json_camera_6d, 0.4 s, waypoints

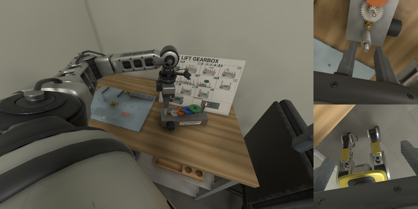R 254 84 119, 0 73 68, 71 48 -52, 110. L 43 -9 498, 0 73 68, 5 68 -73, 29. Base. Head 45 43. Camera 466, 0 -73 -68
{"right": {"position": [0.254, 0.084, 0.119], "rotation": [0.708, -0.481, 0.517, 0.706, 0.483, -0.518], "gripper": 0.110}, "left": {"position": [0.043, -0.009, 0.498], "rotation": [0.999, -0.039, 0.036, 0.053, 0.681, -0.730], "gripper": 0.029}, "base": [0.000, 0.000, 0.000], "head": [0.786, 0.749]}

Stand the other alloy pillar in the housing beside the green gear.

{"right": {"position": [0.254, 0.084, 0.119], "rotation": [0.708, -0.481, 0.517, 0.706, 0.484, -0.518], "gripper": 0.110}, "left": {"position": [-0.017, -0.042, 0.500], "rotation": [0.999, -0.037, 0.036, 0.052, 0.680, -0.731], "gripper": 0.029}, "base": [0.000, 0.000, 0.000], "head": [0.784, 0.749]}
